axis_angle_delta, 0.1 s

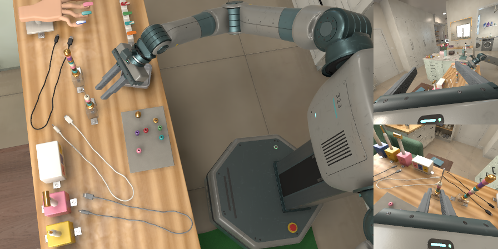R 705 -289 953, 69 29 -66, 39 -92 0, 27. L 632 273 1284, 60 -80 -7, -80 -60 0, 128. Base. Camera 602 218 2115, -12 -30 -95, -99 13 9

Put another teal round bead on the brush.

right position: -3.8 2.2 -1.2; rotation: -0.05 0.07 1.00 7.6
left position: 0.1 0.0 -0.1
base: 0.0 0.0 0.0
